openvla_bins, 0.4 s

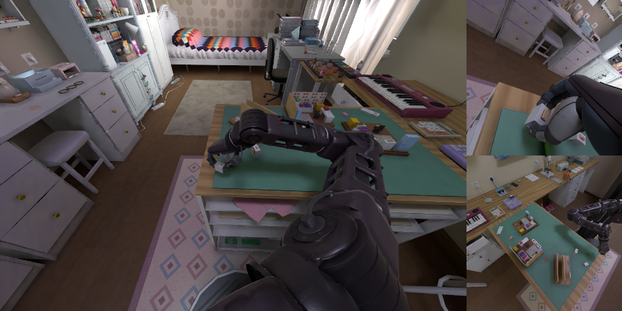R -44 33 510, 1 70 71, -89 -32 32, 25, tips 13 20 104, 20 58 105, 5 58 105, -8 35 47, -18 35 43. Base. Head -38 46. Camera 471, 0 -69 -72

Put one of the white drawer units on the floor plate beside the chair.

129 128 128 128 128 128 33 128 128 128 128 128 128 128 128 128 128 128 128 128 128 128 111 75 128 128 128
